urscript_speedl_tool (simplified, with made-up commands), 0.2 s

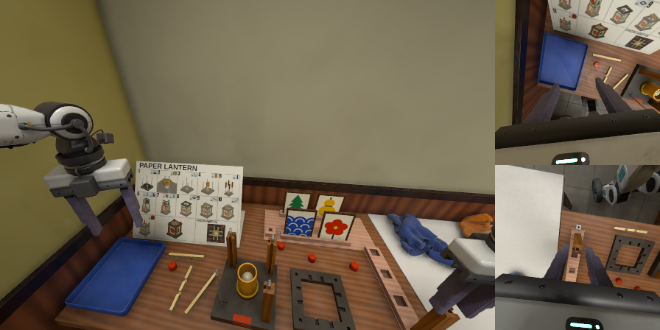R 401 414 164, 0 100 0, -99 0 13, 39. L -320 348 309, 0 100 0, 96 0 27, 80. Base. Camera 1375, 0 50 87, 100 0 0

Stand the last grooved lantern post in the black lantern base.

right: speedl(in_tool([0.001, 0.000, 0.095, 0.00, 0.00, 0.00]), a=5)
right: rq_move(178)
left: speedl(in_tool([0.000, 0.000, 0.000, 0.00, 0.00, 0.00]), a=5)
left: rq_move(96)
set_base([0.000, 0.000, 0.00])
